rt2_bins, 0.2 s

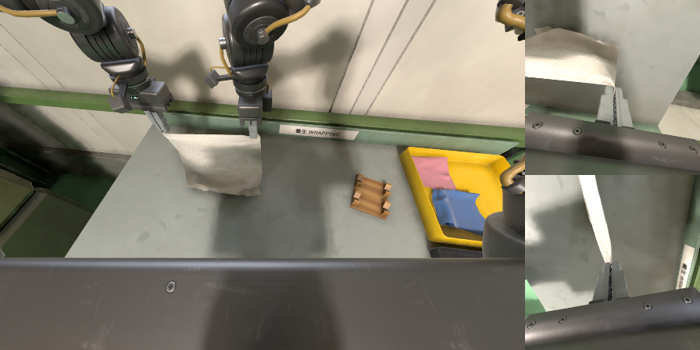R 463 24 265, -1 0 -100, 100 -2 -1, 2. L 483 272 264, 0 0 -100, 12 99 0, 2. Base. Head 0 58. Camera 119 1 602, 53 0 -85, 0 -100 0

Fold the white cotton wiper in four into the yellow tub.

0 139 127 120 128 128 128 255 139 128 120 128 128 128 255 128 128 128 128 128
